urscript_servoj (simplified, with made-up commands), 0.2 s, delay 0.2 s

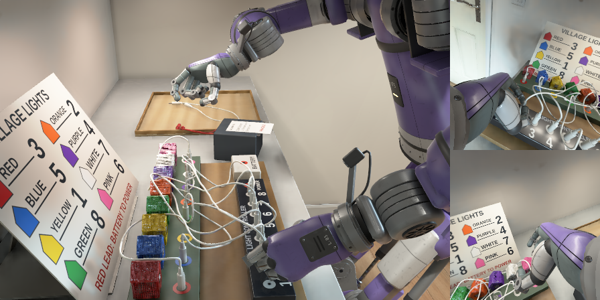R joints 97 36 -86 131 18 -89 143, 500 -2 188, 40 58 -71, 82 -57 0, 35, tips 16 12 111, 15 81 112, 6 43 74, -10 40 66. L joints 99 104 -118 118 114 10 25, 389 375 68, 39 -64 -66, -83 -55 5, 0, tips 18 -35 106, 19 -54 108, 7 -45 62, -11 -43 55. Torso joints 424. Base. Camera 464 893 465, -4 -92 -40, -100 5 -1
right: servoj([1.6960, 0.6300, -1.4974, 2.2937, 0.3127, -1.5546, 2.4897])
right: rq_move(162)
right: set_thumb([0.016, 0.012, 0.111])
right: set_index([0.015, 0.081, 0.112])
right: set_middle([0.006, 0.043, 0.074])
right: set_ring([-0.010, 0.040, 0.066])
left: servoj([1.7245, 1.8100, -2.0654, 2.0612, 1.9820, 0.1831, 0.4411])
left: rq_move(255)
left: set_thumb([0.018, -0.035, 0.106])
left: set_index([0.019, -0.054, 0.108])
left: set_middle([0.007, -0.045, 0.062])
left: set_ring([-0.011, -0.043, 0.055])
set_torso([0.424])
set_base([0.000, 0.000, 0.0000])

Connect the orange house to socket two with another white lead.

right: servoj([1.6963, 0.6289, -1.4974, 2.2948, 0.3128, -1.5566, 2.4900])
left: servoj([1.7943, 1.8149, -2.1484, 2.0495, 1.8541, 0.2066, 0.5442])
left: set_thumb([0.021, -0.055, 0.096])
left: set_index([0.024, -0.034, 0.092])
left: set_ring([-0.010, -0.043, 0.056])
set_base([0.000, 0.000, 0.0001])
